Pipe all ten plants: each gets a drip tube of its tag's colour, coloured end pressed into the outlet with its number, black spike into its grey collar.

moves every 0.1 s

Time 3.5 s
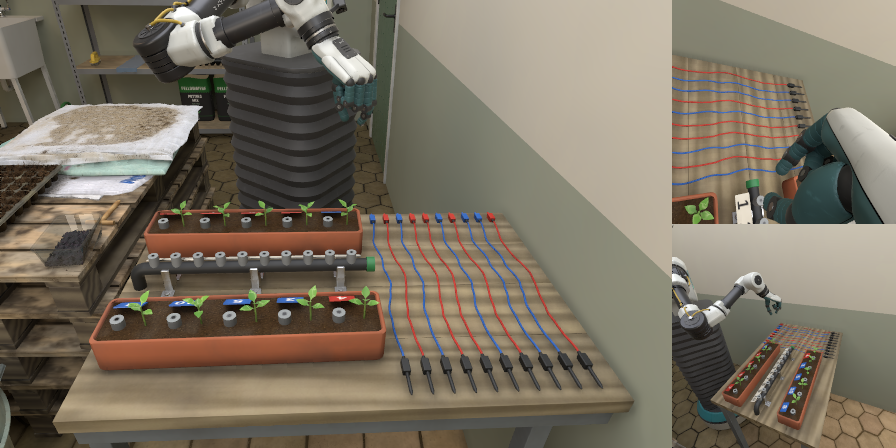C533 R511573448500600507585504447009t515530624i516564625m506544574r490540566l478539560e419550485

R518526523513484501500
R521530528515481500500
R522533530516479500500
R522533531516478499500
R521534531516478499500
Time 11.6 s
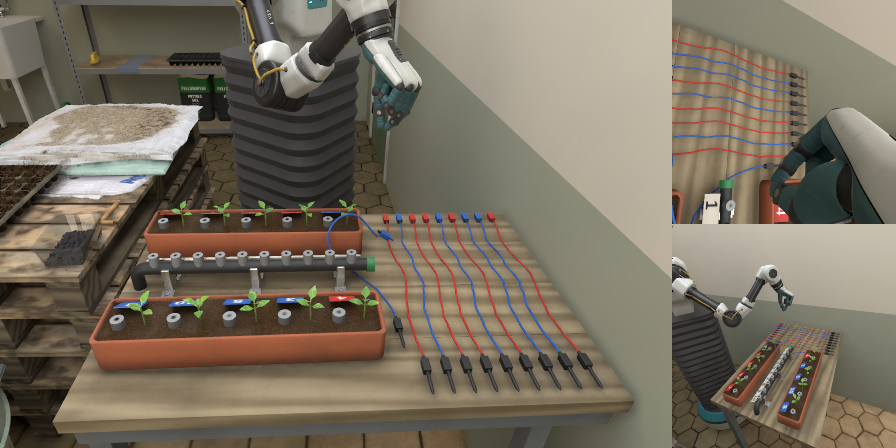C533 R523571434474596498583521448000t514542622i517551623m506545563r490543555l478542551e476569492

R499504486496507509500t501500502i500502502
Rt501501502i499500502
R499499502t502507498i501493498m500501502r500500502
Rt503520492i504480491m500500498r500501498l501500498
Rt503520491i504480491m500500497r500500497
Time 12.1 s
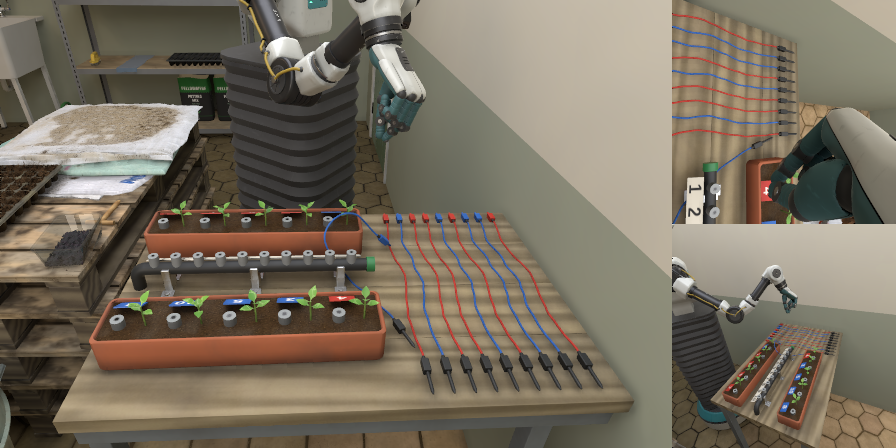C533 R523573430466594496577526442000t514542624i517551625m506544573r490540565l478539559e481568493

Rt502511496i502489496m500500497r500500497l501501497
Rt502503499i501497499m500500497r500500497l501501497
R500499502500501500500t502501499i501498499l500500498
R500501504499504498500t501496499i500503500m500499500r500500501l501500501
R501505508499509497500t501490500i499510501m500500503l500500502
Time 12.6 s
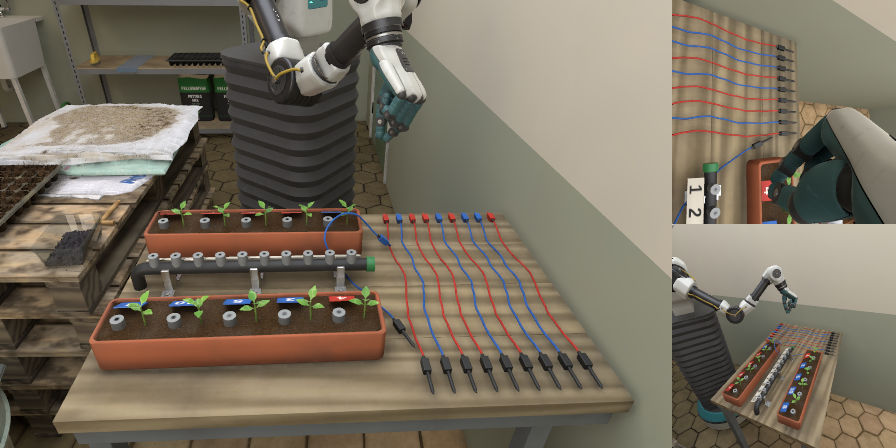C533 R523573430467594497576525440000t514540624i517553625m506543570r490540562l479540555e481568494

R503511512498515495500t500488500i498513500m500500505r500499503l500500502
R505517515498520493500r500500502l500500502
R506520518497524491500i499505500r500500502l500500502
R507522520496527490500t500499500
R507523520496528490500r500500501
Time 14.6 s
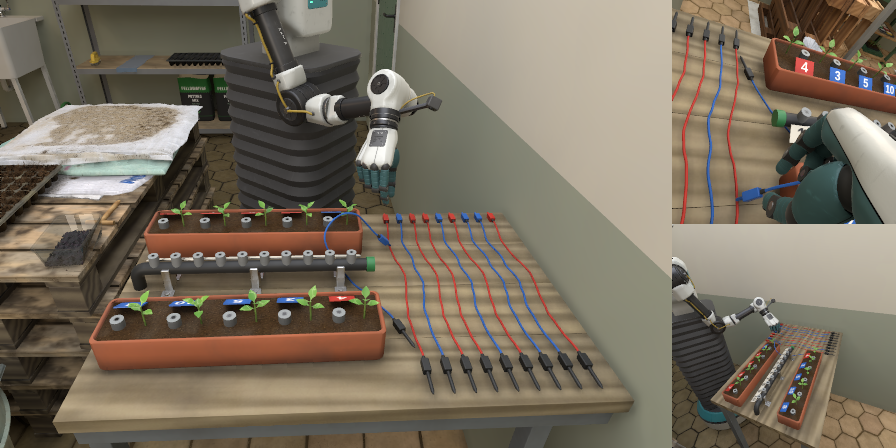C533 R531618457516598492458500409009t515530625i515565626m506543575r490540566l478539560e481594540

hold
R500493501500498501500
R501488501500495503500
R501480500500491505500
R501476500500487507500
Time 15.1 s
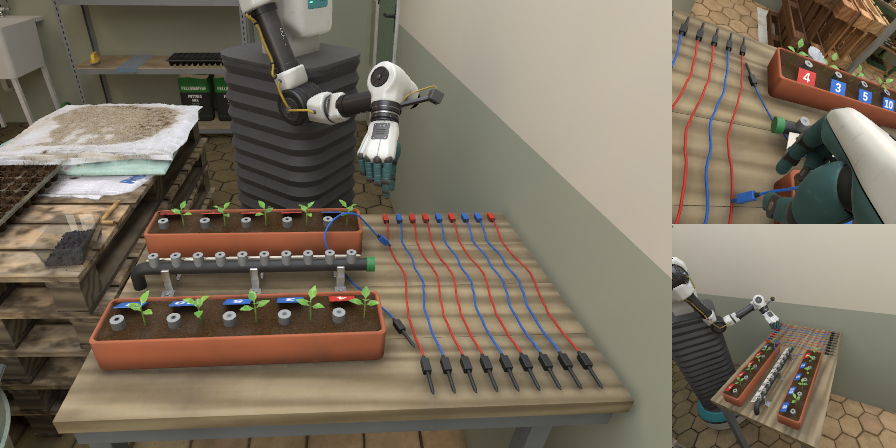C533 R531612457512599494467498406009t515530625i515565626m506543575r490540566l478539560e482594539

R501476499499484507500
R501482498499483507500
R501496497499483508500
R501511497500483508500
R501526499500482509500
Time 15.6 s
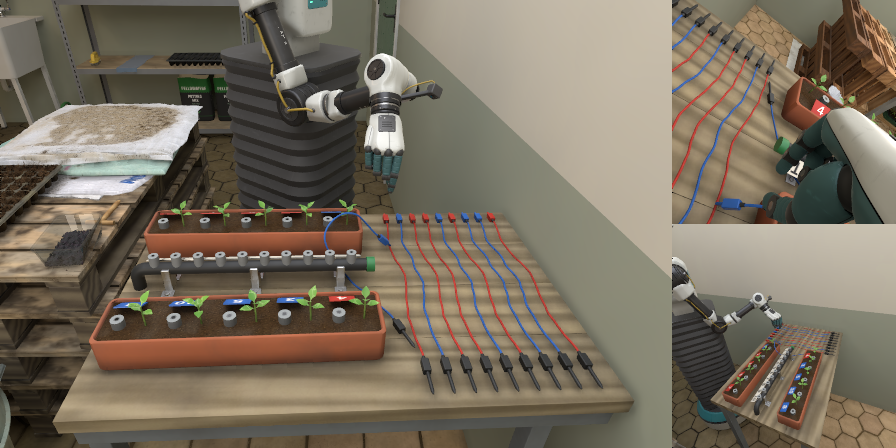C533 R531611455499600495497495400009t515530625i515565626m506543575r490540566l478539560e481593537

R501533500500482509500
R501534501500486507500
R501532502500490504500
R501527502500494502500
R500521502
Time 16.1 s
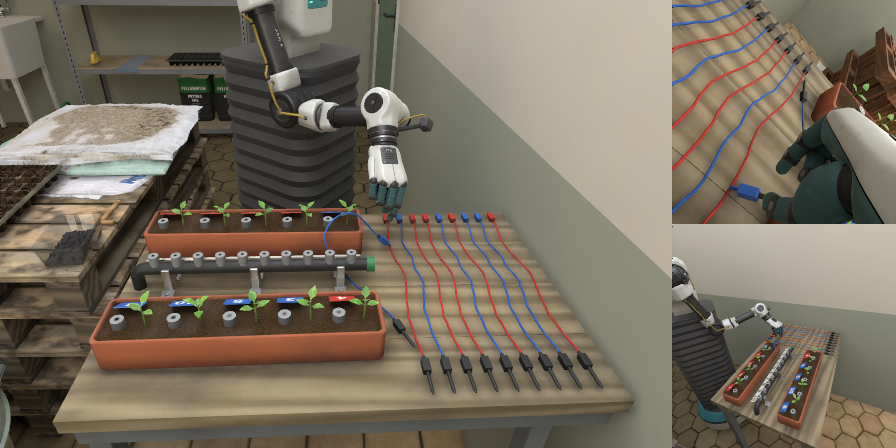C533 R531628455491599494518496402009t515530625i515565626m506543575r490540566l478539560e476595538

R500513501
R500507501
R500503501
hold
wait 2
R500499501
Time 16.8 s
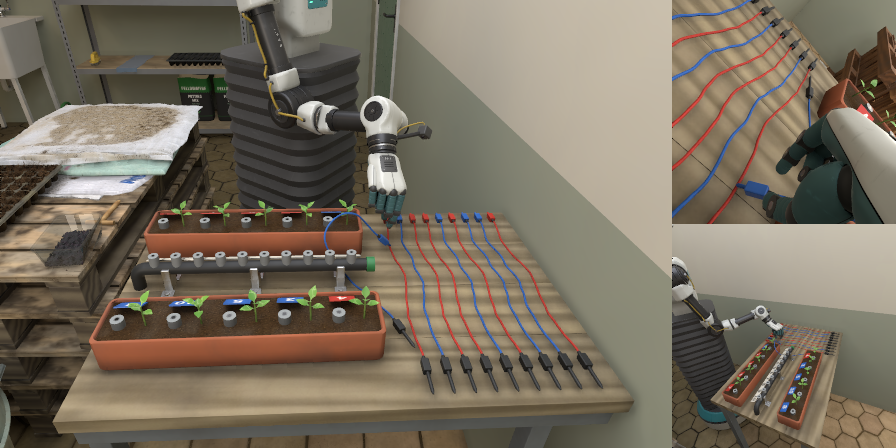C533 R531631455491599494517496402009t515530625i515565626m506543575r490540566l478539560e475596539

R499502501
R499504501
R499505501500500499500
R499504501
R499505501
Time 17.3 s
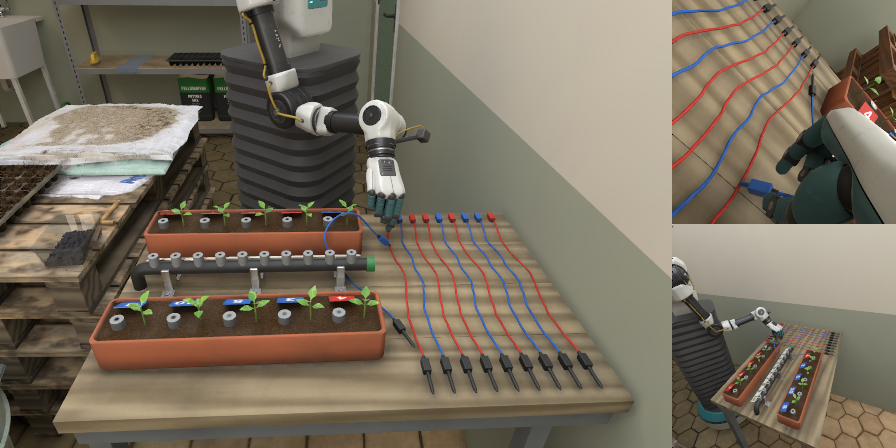C533 R531633455492600494517496402009t515530625i515565626m506543575r490540566l478539560e474596539

R500504501500499499500
R499504501
R499504501
R499504501
R500504501
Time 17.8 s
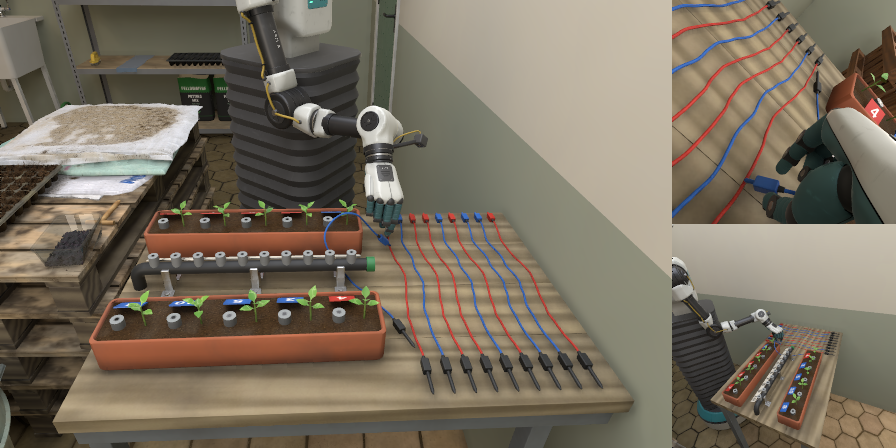C533 R530637455493600494518496402009t515530625i515565626m506543575r490540566l478539560e473596539

R500504501
R500505501
R499505501500500499500
R499504501
R500502501
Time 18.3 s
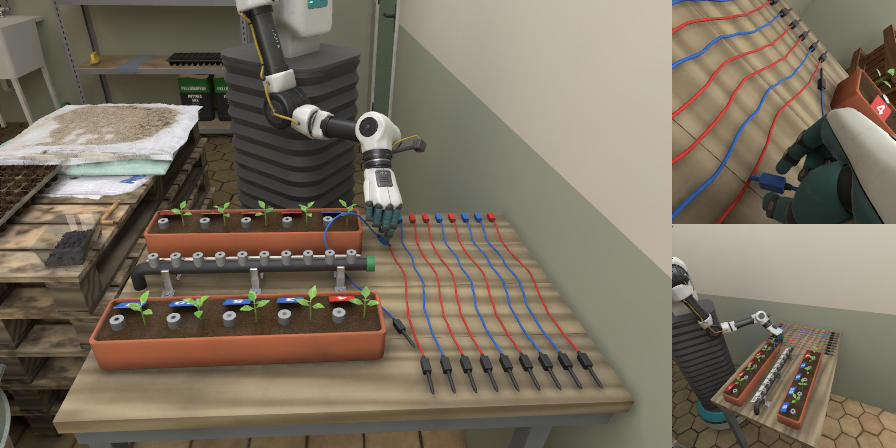C533 R530640455494600494518496402009t515530625i515565626m506543575r490540566l478539560e472597539

hold
hold
R500499501
hold
hold
Rt500506500i500495500
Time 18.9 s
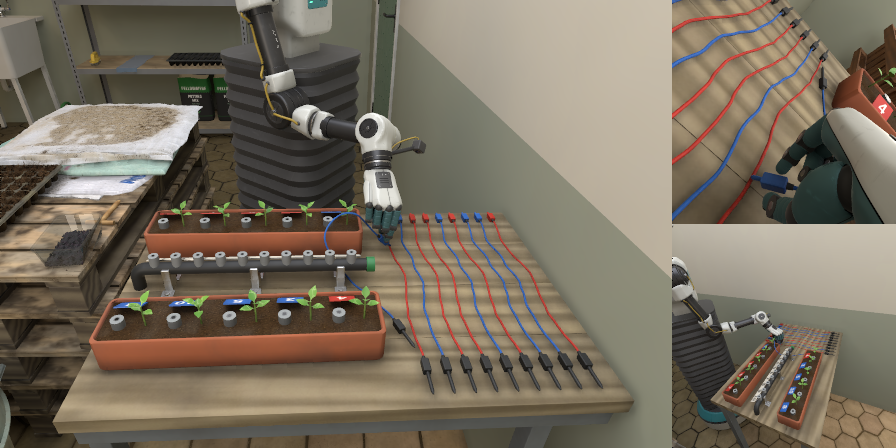C533 R530640455494600494518496402009t515530625i515565626m506543575r490540566l478539560e472597539

hold
Rt499506500i500494500
Rt500506500i501494500
Rt500506500i501494500
Rt500506500i501493500
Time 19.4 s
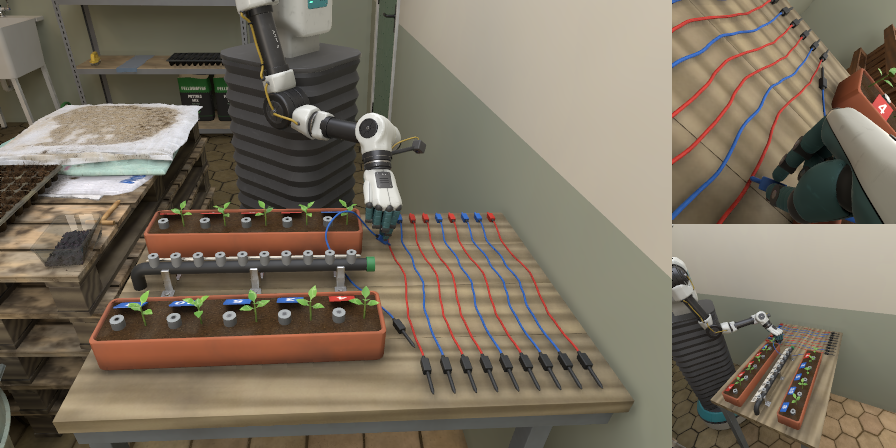C533 R530640455494600494518496402000t515539625i516556626m506543575r490540566l478539560e472597539

Rt500506498i501493498
Rt501515494i502484494m500500497r500501498l501501498
Rt501514494i502486494r500500497
Rt500506498i501494498m500500497l501500497
Rm500500497r500500497l500500498
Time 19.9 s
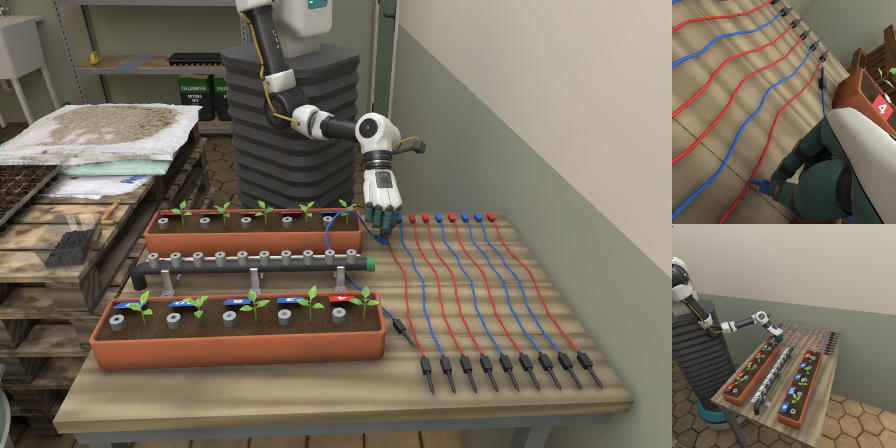C533 R530640455494600494518496402000t514543624i517552625m506543572r490540563l479539557e472597539

R500498501t501506498m500500497l500500498
R500496501t501508497i501492497m500500497r500501498l500501498
R503492501t502509497i502490496m500500497r500501498
R506487501t502510497i502489496l500501498
R510481502t502512496i502488495m500501498r500501498
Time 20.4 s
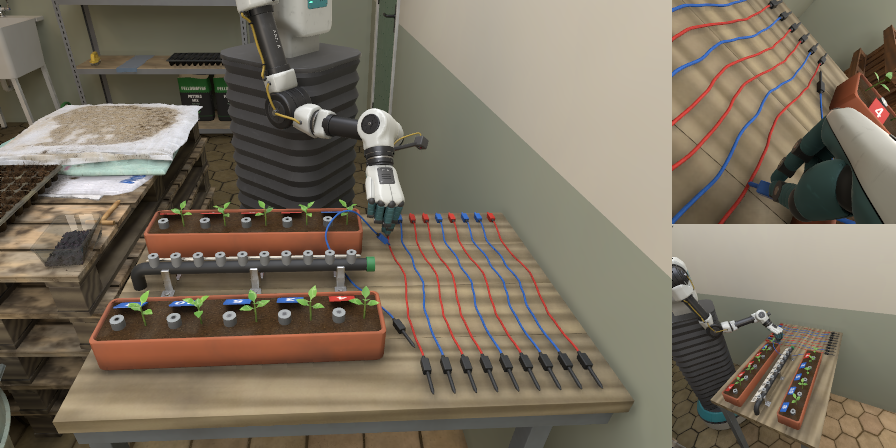C533 R532637455494600494518496402000t514542624i517552625m506543567r490541560l479541554e473596539

R514476502t502513495i502487495m500501498
R518473501500500501500t502514494i502486494
R521472500500500502500t503515494i503485494
R523472499500500504500t503515494i503484493m500500501
R525472499499500506500t503516493i503483492
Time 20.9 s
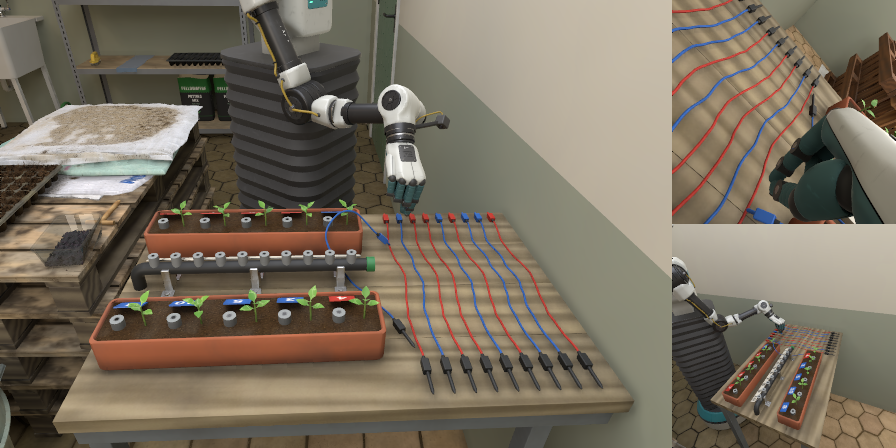C533 R542624455490599494518496402000t514543624i519552625m506544566r490542559l478541554e484592537

R527472499499501506500t502510497i500489496m500501497r499501498l500501498
R527471499499501506500t501502499i498498499m500500497
R527471498499501507500t501501499m500500499r500501499l500500499
R526471498499500507500i500497499m500499502r500500501l501499501
R524471498499500507500m500499503r500499502l501499502
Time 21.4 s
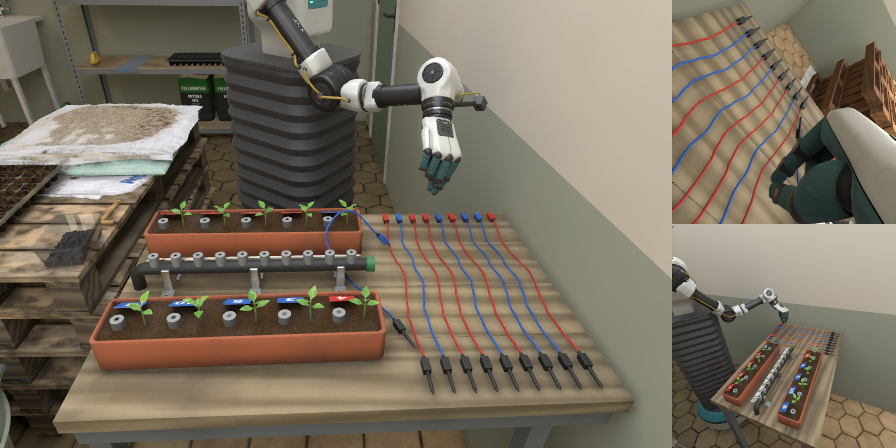C533 R555610453478597493518497402000t514541624i517553626m506544565r490542558l478541553e501582533

R521469499499500508500i501497499m500499503r500499502
R516467499498501509500m500500502l500499502
R509465498498501510500r500500501
R504463498498501511500m500500501
R501462498498501512500
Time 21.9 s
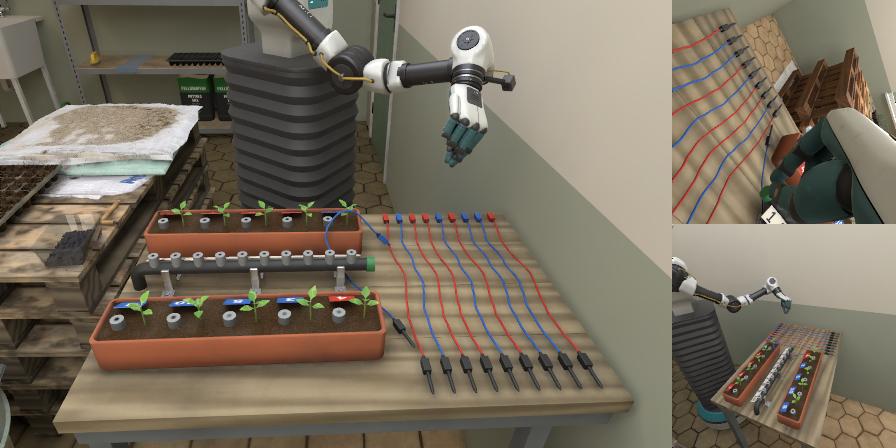C533 R560593452461592490517497401000t514541624i517553625m506544568r490541560l478540555e513569528

R500464498498501512500
R500466498498501511500
R500474499499501508500
R499481500499500505500
R499490500500500503500
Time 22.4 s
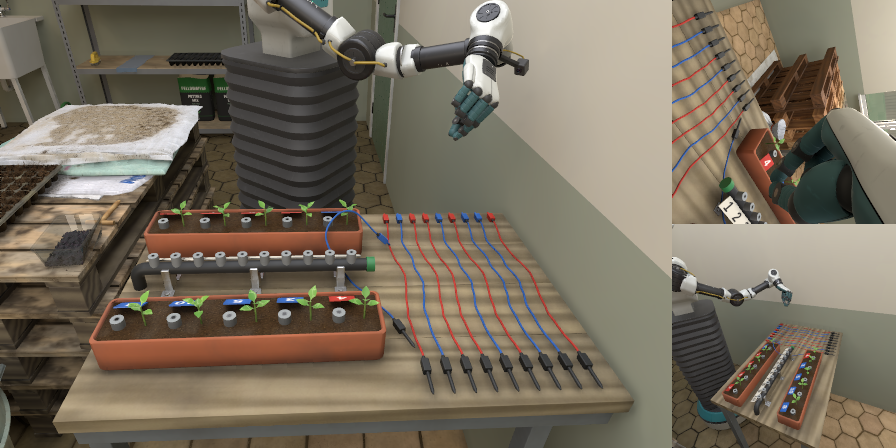C533 R560579451448584489516497401000t514541624i517553625m506544568r490541560l478540555e519560525

hold
hold
hold
R495504502500500498500t501502499i500499499r500500501
R490511503500501495500t501496500i500504500m500500503r500500502l501500502
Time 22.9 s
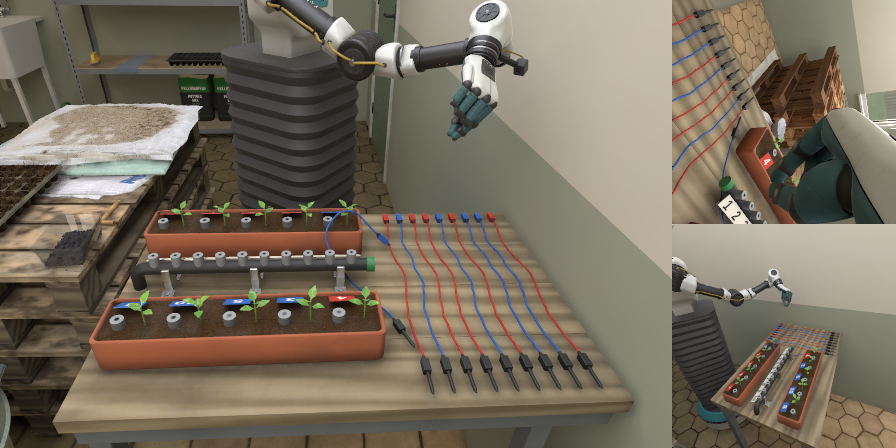C533 R559581450448585489516497401000t514541623i517553625m506544568r490541561l478540555e519560525

R481522504501502492500t501489501i499510501m500500505r500499505l500500503
R474530505502503488500t500487501i498512501m500500506
R467538506502503486500t500491500i498509500r500499503
R465540506502503485500t500496500i499504500r500500502l500500502
R465541506502503485500r500500501
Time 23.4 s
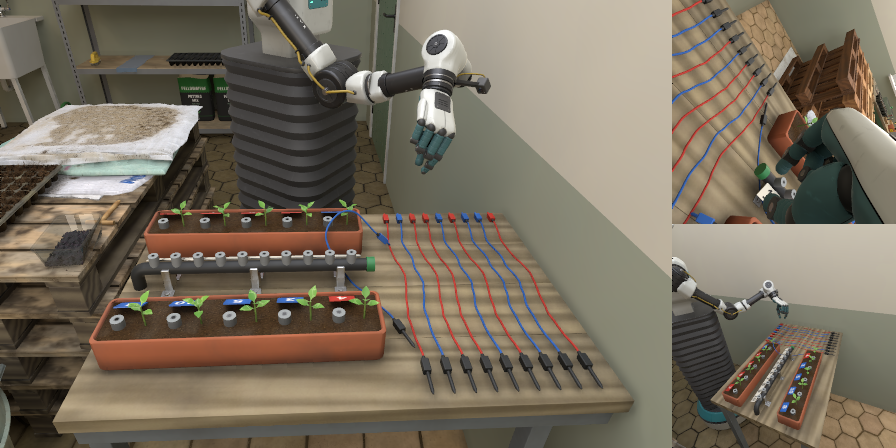C533 R545599453469595495510498401010t515529624i516565626m506544575r490540566l478540559e504579530

R466541506502504485500i499500500l501500501
R467541506502504486500l501499501
R470540506502503487500t500501500
R478537505501502491500
R486533503501501494500
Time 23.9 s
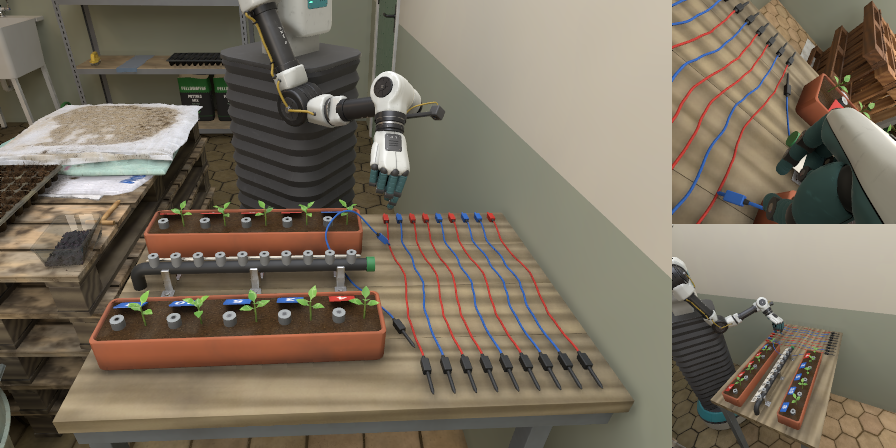C533 R531621455490599499505499400010t515529624i515565626m507544575r490540566l479539560e482593535

R495528502
R499524501
R500518501
R500511501
R500504501
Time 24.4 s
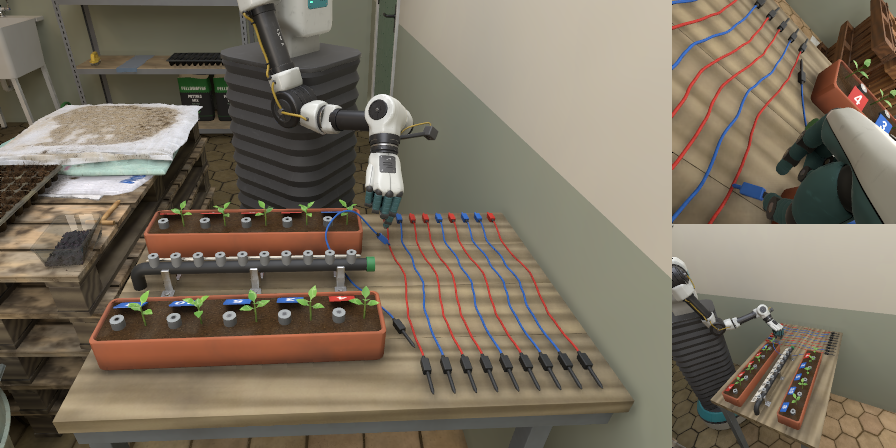C533 R530631455491600500505500400010t515530624i515565626m507544575r490540566l479539560e478595536

hold
hold
R500500502499497499500
R500503502497493499500
R498506503496488499500
R498508503495486498500
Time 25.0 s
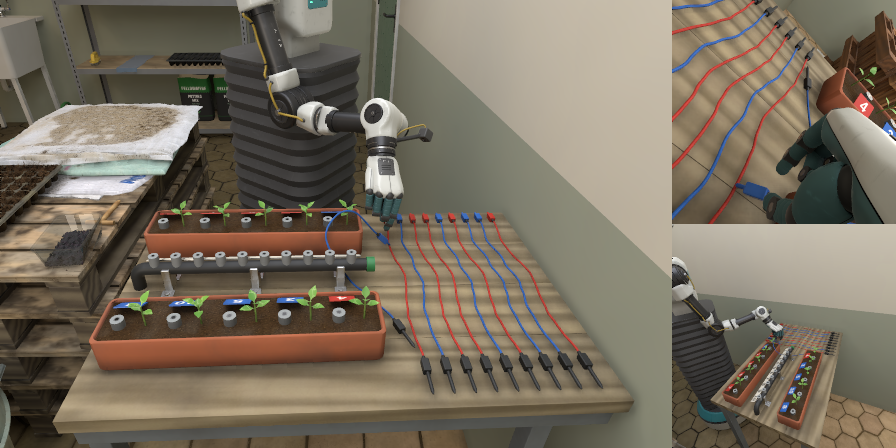C533 R530633455492600496514497401010t515530624i515565626m507544575r490540566l479539560e474596538

R498511503496487498500
R499514502497489498500
R499515501
R499515500
R500510500
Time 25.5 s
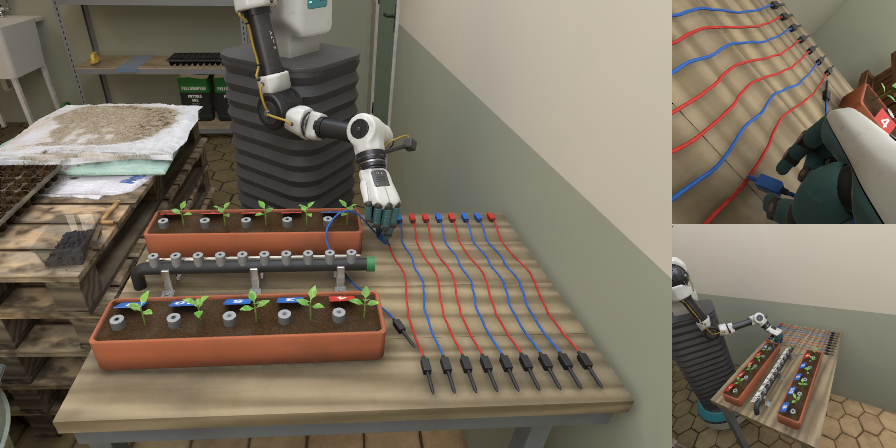C533 R529640455496599491529492404010t515530624i515565626m507544575r490540566l479539560e468598540

R500507500
hold
hold
hold
Rt500504500i501495500
hold
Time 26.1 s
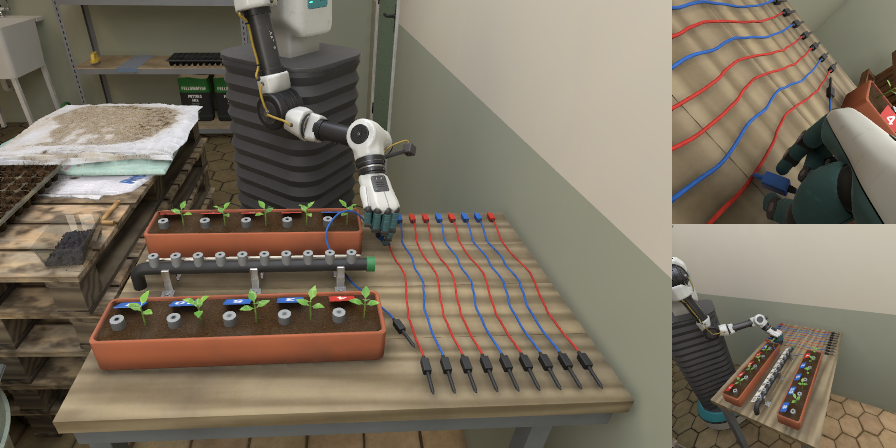C533 R529642455496599491528492404009t515530624i515564626m506544575r490540566l479539560e468598540

Rt500504500i501494500
Rt500504500i500495500
Rt500504500i500494500
Rt501506498i501493497m500500499l500500499
Rt502518493i504480491m500500497r500500497l500500498
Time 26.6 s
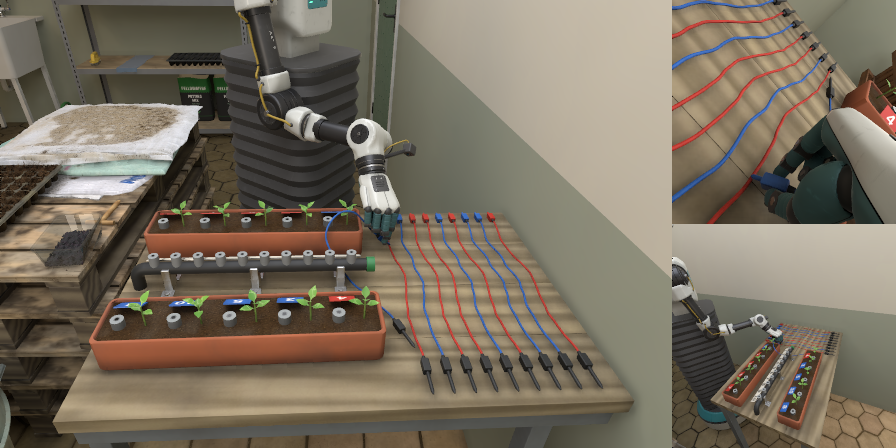C533 R529642455496599491528492404002t515534625i516558627m506544574r490540566l479539560e468598540

Rt503530486i506470484l501500497
Rt504532485i506469483m500500497r500500497
Ri505469483m500500497r500500497l501501497
Ri506468483m500500497r500500497
R501498501m500500497r500500497l500500498
